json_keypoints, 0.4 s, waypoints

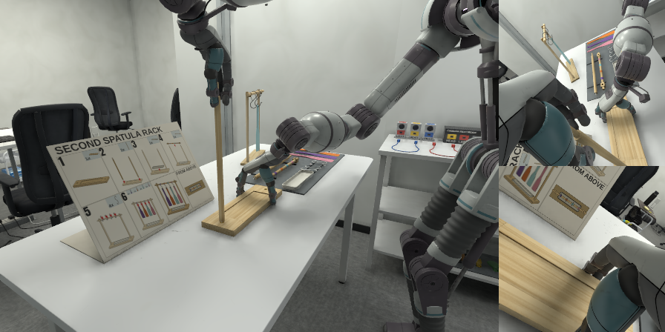R 653 208 21, 0 0 -100, 97 -22 0, 106, tips 21 -4 153, 29 123 155, 6 122 154. L 698 409 364, -1 1 -100, -6 100 1, 31, tips 21 -32 153, 34 -83 154, 9 -84 154. Base. Camera 420 1089 420, 27 -91 -30, -96 -28 -1
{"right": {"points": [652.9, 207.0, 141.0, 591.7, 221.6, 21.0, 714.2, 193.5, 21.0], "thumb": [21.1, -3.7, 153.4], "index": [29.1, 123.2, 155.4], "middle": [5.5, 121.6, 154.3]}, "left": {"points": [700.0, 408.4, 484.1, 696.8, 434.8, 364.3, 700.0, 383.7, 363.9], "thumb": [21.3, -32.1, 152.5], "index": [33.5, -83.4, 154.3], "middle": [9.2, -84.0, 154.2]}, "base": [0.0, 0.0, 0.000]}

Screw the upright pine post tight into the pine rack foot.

{"right": {"points": [653.1, 206.2, 135.0, 598.8, 219.1, 15.1, 706.9, 194.3, 14.8], "thumb": [21.2, 14.1, 155.2], "index": [28.7, 114.4, 157.4], "middle": [5.6, 113.3, 154.3]}, "left": {"points": [698.0, 409.3, 484.5, 680.5, 427.6, 364.5, 714.4, 390.0, 364.5], "thumb": [21.3, -31.9, 152.4], "index": [33.6, -82.9, 154.3], "middle": [9.4, -83.9, 154.2]}, "base": [0.1, -0.2, 0.000]}
